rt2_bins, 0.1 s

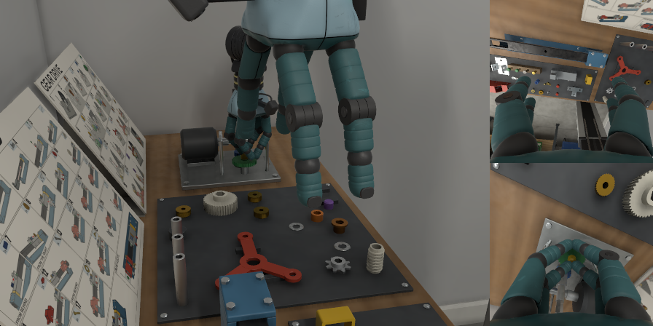R 338 -413 920, 0 -1 -100, 96 27 0, 0, tips 18 -5 132, 19 7 132, -19 8 131, -19 -6 131. L 489 163 1155, 0 0 -100, 0 -100 0, 112, tips 19 66 131, 19 -66 131, -19 -66 131, -19 66 131. Base. Camera 627 473 1286, -28 -88 -39, -95 31 -2

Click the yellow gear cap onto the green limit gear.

0 128 128 129 128 128 128 255 128 128 128 128 128 128 128 128 128 128 128 128 128 128 128 128 128 128 0 128 128 128 128 128 128 128 128 128 128 128 128 128 128 128
